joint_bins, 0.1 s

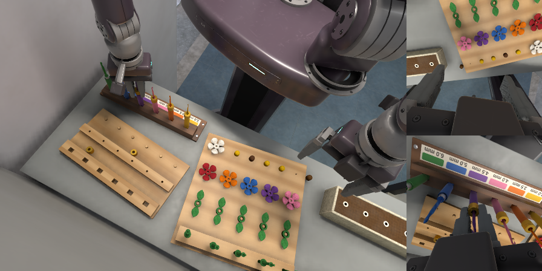R joints -7 28 33 119 100 0 38, 322 -155 118, 0 0 -100, -76 65 0, 16. L joints 40 4 15 148 -1 14 -38, 208 313 246, 0 1 -100, 0 -100 -1, 94. Torso joints 804. Base. Camera 499 199 663, -36 -23 -91, -70 71 10

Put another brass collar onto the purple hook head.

129 135 117 133 138 128 140 0 128 128 128 128 128 128 128 255 128 128 128 128
